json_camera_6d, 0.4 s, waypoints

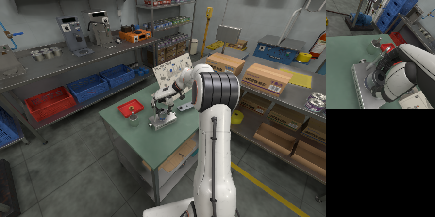R -6 16 934, -2 74 67, -98 -16 14, 50, tips 21 28 177, 33 99 178, 8 99 178, -14 61 80, -31 59 73. Base. Head -13 42. Camera 743, 0 -74 -67
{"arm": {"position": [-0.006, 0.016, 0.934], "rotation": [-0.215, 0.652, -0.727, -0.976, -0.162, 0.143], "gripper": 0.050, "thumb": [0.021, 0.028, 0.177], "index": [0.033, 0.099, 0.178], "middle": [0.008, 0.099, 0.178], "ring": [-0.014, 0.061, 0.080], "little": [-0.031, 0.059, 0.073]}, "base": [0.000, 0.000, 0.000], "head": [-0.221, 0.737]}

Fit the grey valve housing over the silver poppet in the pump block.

{"arm": {"position": [-0.006, 0.022, 0.940], "rotation": [-0.215, 0.653, -0.726, -0.976, -0.162, 0.143], "gripper": 0.035, "thumb": [0.023, 0.056, 0.171], "index": [0.032, 0.085, 0.175], "middle": [0.009, 0.084, 0.174], "ring": [-0.014, 0.061, 0.079], "little": [-0.030, 0.059, 0.073]}, "base": [0.000, 0.000, 0.000], "head": [-0.223, 0.736]}
